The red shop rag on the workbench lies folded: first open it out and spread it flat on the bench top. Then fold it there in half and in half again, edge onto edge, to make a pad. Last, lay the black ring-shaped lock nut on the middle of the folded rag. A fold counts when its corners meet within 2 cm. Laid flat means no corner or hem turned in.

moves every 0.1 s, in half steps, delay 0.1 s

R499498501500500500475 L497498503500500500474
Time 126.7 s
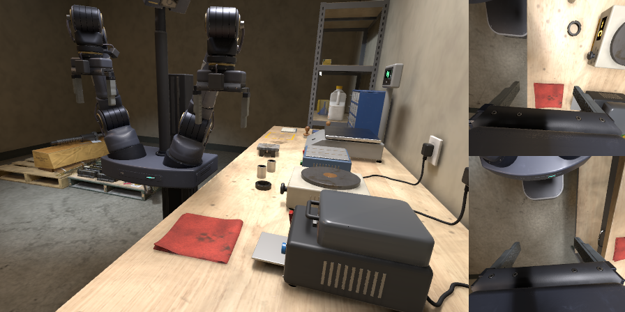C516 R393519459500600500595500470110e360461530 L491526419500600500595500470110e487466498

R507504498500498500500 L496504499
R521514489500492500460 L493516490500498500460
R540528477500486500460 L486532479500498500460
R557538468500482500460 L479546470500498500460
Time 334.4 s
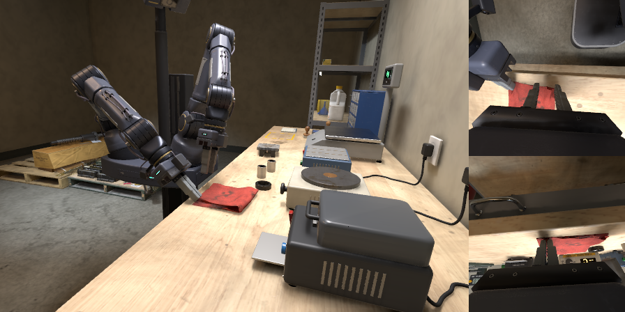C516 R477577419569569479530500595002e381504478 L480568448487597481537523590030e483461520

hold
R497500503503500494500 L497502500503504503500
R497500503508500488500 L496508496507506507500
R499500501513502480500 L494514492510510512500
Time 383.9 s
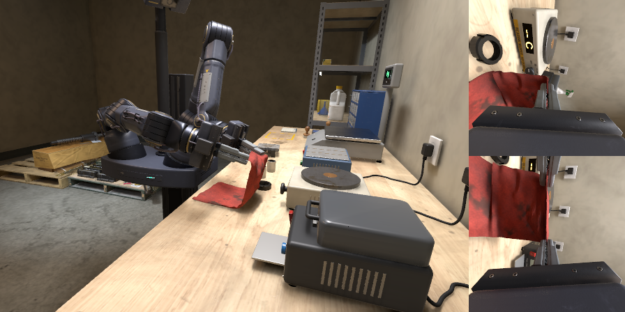C516 R508544407595527486529405513002e406530479 L520549435574527439525404488002e482463504

R479516511502500513500 L482514511509498511500
R467524515502498518500 L474520514512498517500
R460534520504498523500 L468526517515498519500
R454538523504496520500 L464528518515498516500
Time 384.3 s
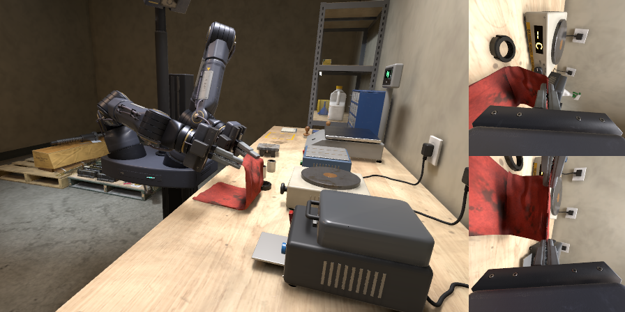C516 R502550410591539487541409512002e398521477 L515554437571540443536409481002e485463509

R454538523501496514500 L463530520510496512500
R453538522502496510500 L460532520507496510500
R454536523502496507500 L461532518505496507500
R457534523 L464528518503496506500
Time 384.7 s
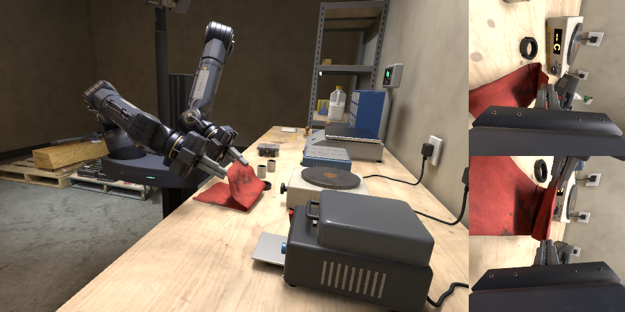C516 R494558413588546490547413512002e391515476 L508560440570548447543413477002e483462506

R460530523499496501500 L467526518
R463526520499496499500 L471522517500498500500
R465522517501496496500 L472520515498498496500
R467524515500496494500e463508490 L471518514497496494500
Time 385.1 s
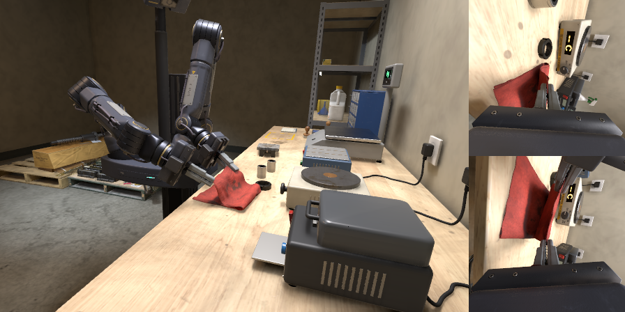C516 R485565417589546492546412513002e378513473 L501566444571549449543413477002e470463494

R468522517500496494500 L471518514497496494500
R469518515500498494500 L475516515496498496500
R474514514500498494500 L479512514496498496500
R485508510500498494500 L486508509
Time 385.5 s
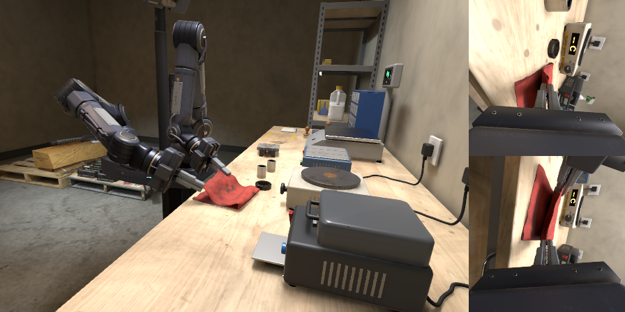C516 R479569420591542494542411514002e372515471 L496570446573545449541411481002e460465486

hold
hold
hold
hold
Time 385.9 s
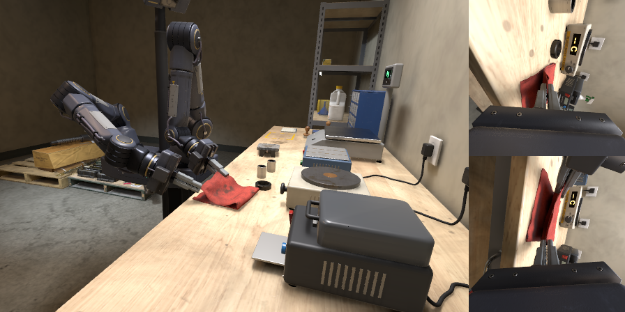C516 R478570421591540494541410515002e369517471 L495570447574544449540410481002e457467483

R494502503501500499500 L497500503498500496500
R492506503503502494500 L495504506497500492500
R489508506503502491500 L492508506494498489500
R488508508501500490500 L492508506494498489500e435536461
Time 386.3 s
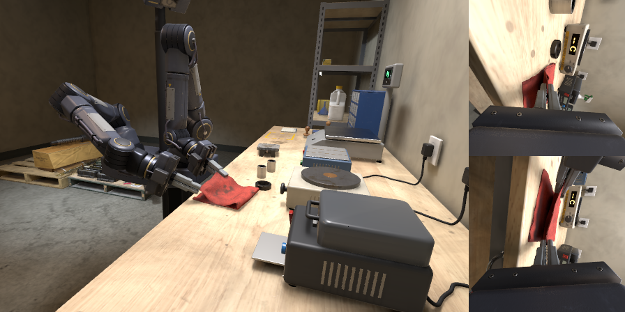C516 R477571421592538494538409513002e367518470 L494571447576540448537409483002e453469480

R489506506503500491500 L493508507494498489500e442536465
R490504505503502494500 L495504509497500492500e461530475
R496502504501502496500 L497504506498500496500e478518482
L499500504e491508495
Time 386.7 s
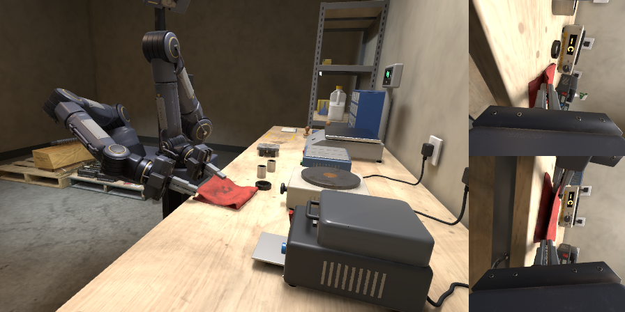C516 R475573422594533494533406512002e362523469 L493573448578533447530406486002e440476472

R499498501 Le499502501
hold
R499498501500500500510 L500498503499500499510
R499498501500500500509 L500498503499500499508
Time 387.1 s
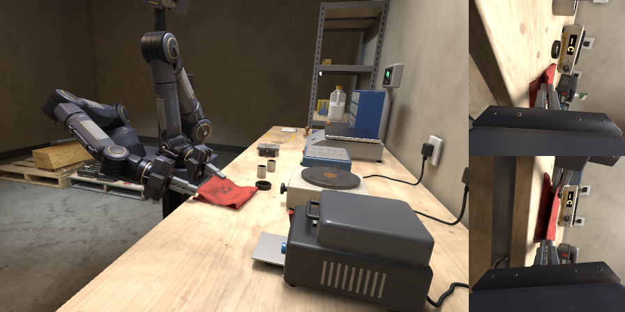C516 R475573422594532494533406512002e362523469 L493573448578533447530406486002e440476472

hold
hold
R499498501 L497498503
R493498499 L492498509500498500500
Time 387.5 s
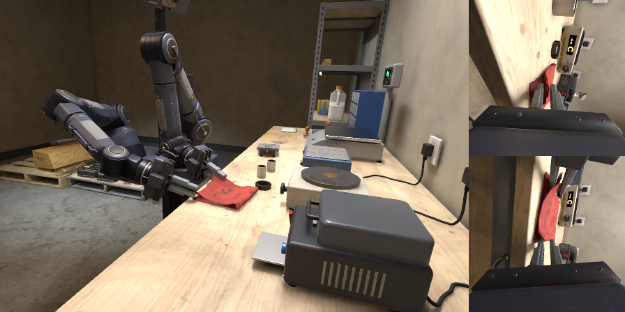C516 R475573421594532494533406511011e362523469 L493573448579532447530405487010e440477472

R486498495 L487498517500496500500
R483498492 L482498522500496500500
R481498491 L481498523500494500500
R481498491 L481498523500494500500
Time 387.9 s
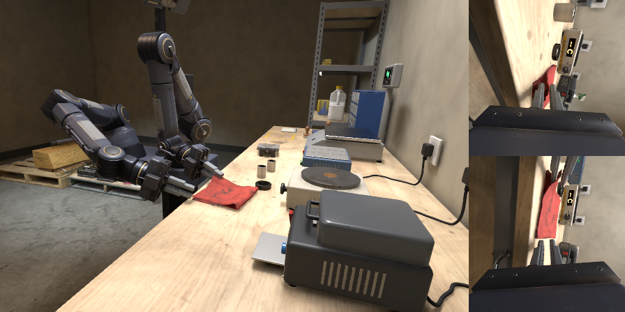C516 R472573419594532494533406512011e360523469 L490573452580532450530406488010e437476474

R481496491 L482498522500496500500
R483496492 L484498523500496500500
R486498495 L487498520500496500500
R491500497 L491498513
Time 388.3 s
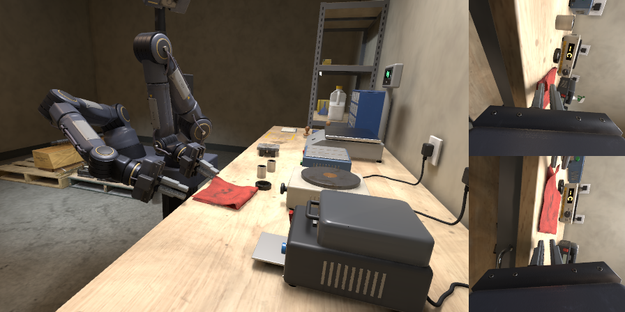C516 R468572417594532494533406511011e359523469 L486573456582533453531406488010e433476476

L496498504500498500500
hold
hold
hold
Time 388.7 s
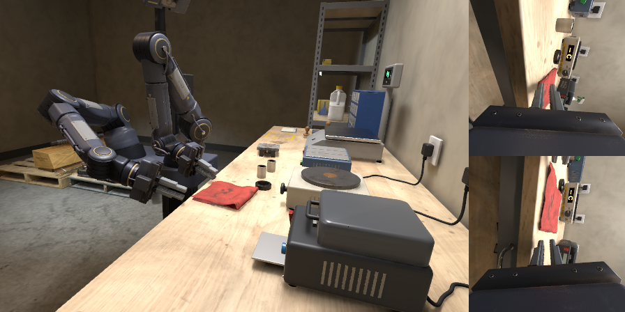C516 R468573417594532494533406511011e358523469 L486573457582533453531406489010e433476476

hold
R494492500 L504492501503500506503
R489484498500500500505 L510484498508500512510
R486476495 L517476497512500522500e615434574
R483472492499500501509 L520472496515500528516e644434606
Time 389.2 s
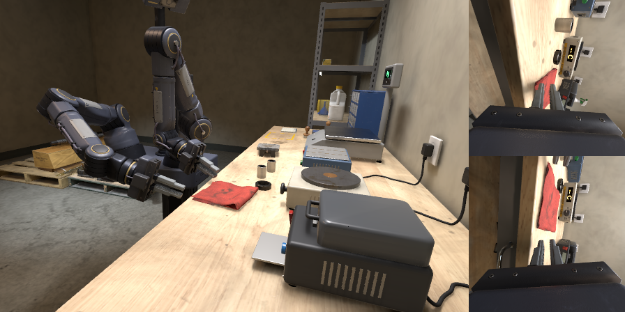C516 R466570416594532494533406511016e358522469 L488570456579542456539409484014e448467484

R480468489 L521468498517500529500e667452623
R478470491500500500504 L521468498517502529507
R480470489 L524472495518502530500
R480468489500500500504 L528472493518500533507
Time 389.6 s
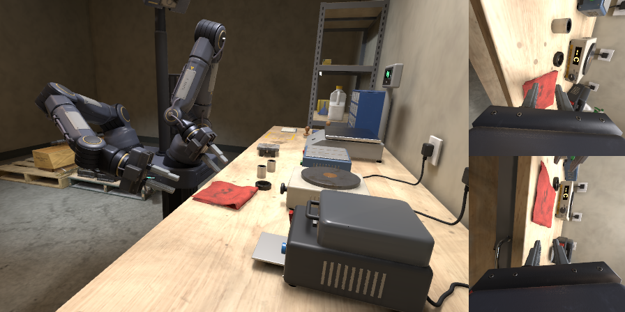C516 R462565414594533494533406512024e356518470 L492564455568562461556422474033e476461504

R480468489 L531474493518500533500
R477468490499500499504 L532478492518502530508
R477470490 L536482490518502530500
R477470490500500500504 L541486489518500530508
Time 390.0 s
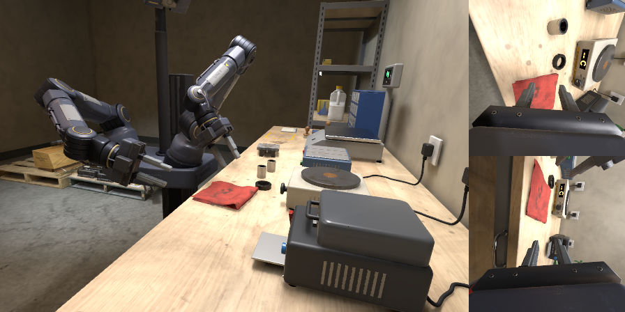C516 R457557411594532494533406512032e354514472 L500559452547584472575445463048e506472528

R480470489 L546488488518500530500e531524523
R480470489500498500504 L545488487520502532508
R480472489 L545492487520502532500
R478472491500500500503 L548494487518500530505e512506481
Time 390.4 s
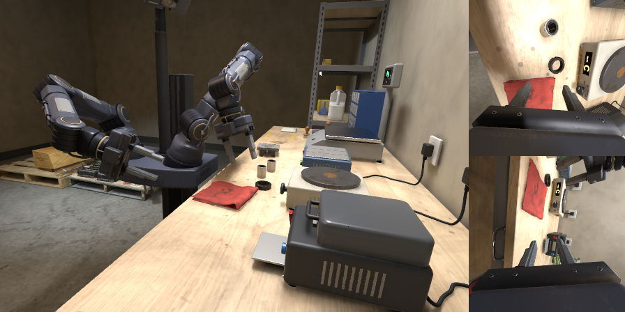C516 R454552408594533494533406512040e354512473 L509558450528595484584468457064e511476531

R478472491 L549498485517500529500e519512471
R481474491 L552502485517502529500e527518462
R486480492 L543504488514502524500
R488486495 L531506493509500517500
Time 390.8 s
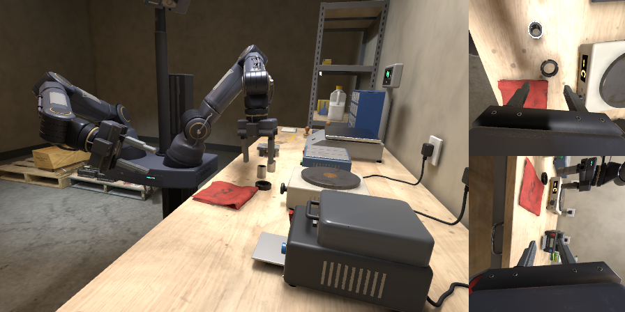C516 R449546405594533494533406512043e353510474 L521558446504600497589495454069e517480523

L515504498506500508500
L504500501501500501503
hold
hold
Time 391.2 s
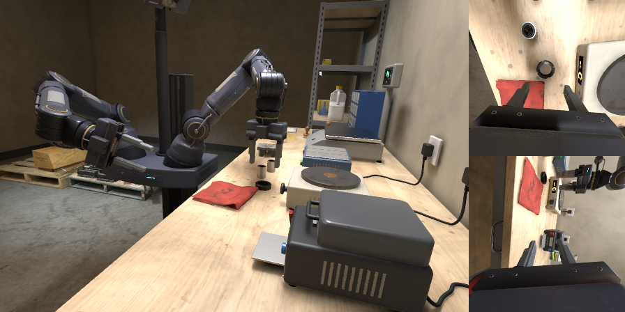C516 R449546405594533494533406512043e353510474 L523559445500600500589500454072e519482522

L500498503500500500500
hold
hold
L497498503
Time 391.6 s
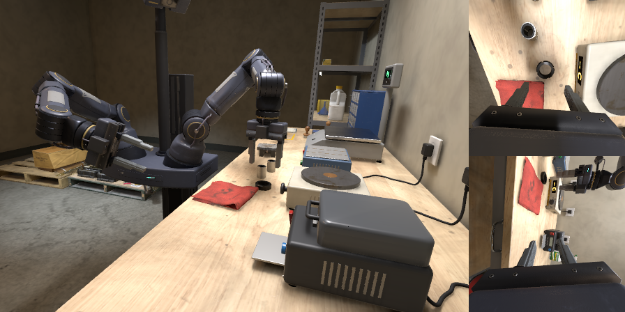C516 R449546405594533494533406512043e353510474 L523559445500600500589500454072e519482522

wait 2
L499510507
L501526514
L504542520
L501554523
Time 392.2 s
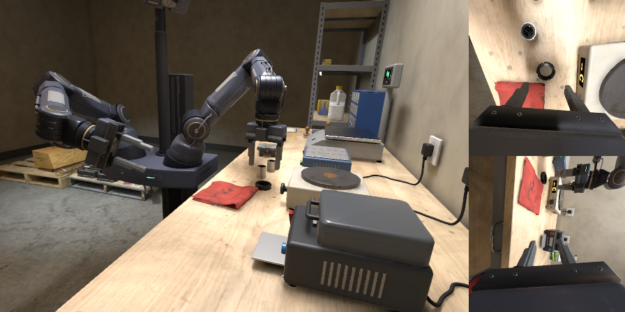C516 R449546405594533494533406512043e353510474 L523563447500600500589500454072e520483522

L499554518
L499546513
L499536507
L499528504
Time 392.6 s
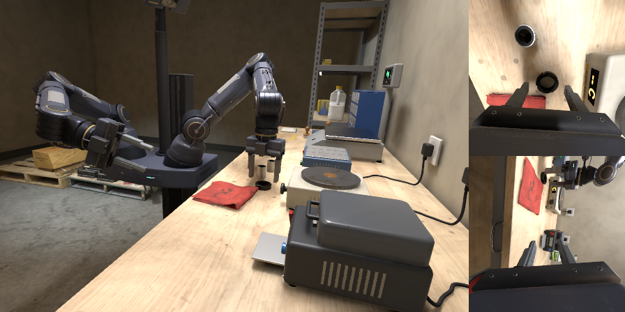C516 R449546405594533494533406512043e353510474 L524573449500600500589500454072e523486523

L500518503
hold
hold
L499496501500500500460
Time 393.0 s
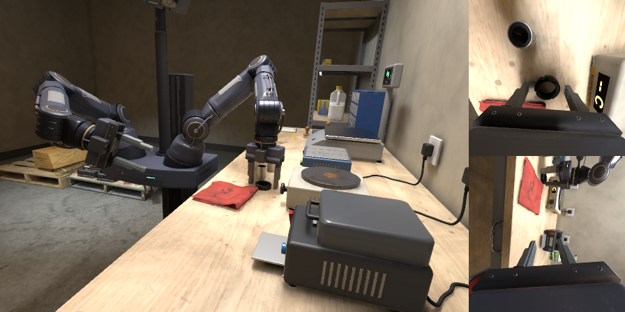C516 R449546405594533494533406512043e353510474 L524578450500600500589500454072e524488522

L499496501500500500460
L499498501500500500460
hold
L500498503500500500460
L499498504500500500460
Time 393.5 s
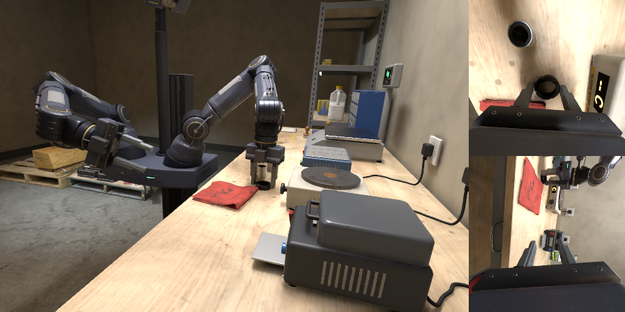C516 R449546405594533494533406512043e353510474 L524578450500600500589500454051e524488522

L499498504499500499490
L497498503499500499490
L499498501500500500490
hold
